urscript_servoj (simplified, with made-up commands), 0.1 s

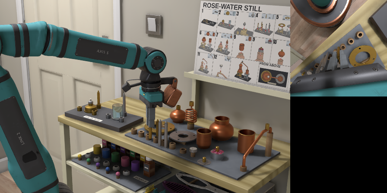R joints 8 -23 129 0 75 10, 407 -52 77, 0 0 -100, 31 95 0, 10. Camera -443 -1133 598, 58 76 -29, 80 -61 0
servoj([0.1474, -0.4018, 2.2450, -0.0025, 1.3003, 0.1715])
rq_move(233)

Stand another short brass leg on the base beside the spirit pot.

servoj([0.0720, -0.4220, 2.2155, -0.0019, 1.3494, 0.2470])
rq_move(255)
